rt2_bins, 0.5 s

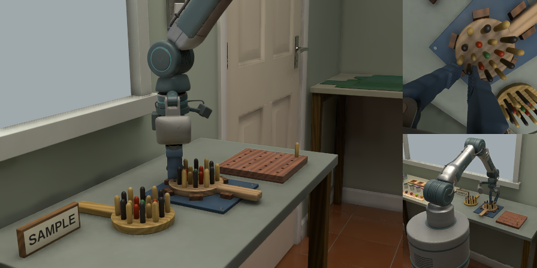R 678 -72 859, 0 1 -100, -43 90 1, 16. Base. Camera 235 839 1200, 37 -90 -25, -93 -38 -2

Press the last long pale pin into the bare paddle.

0 120 120 163 128 128 126 208 128 128 128
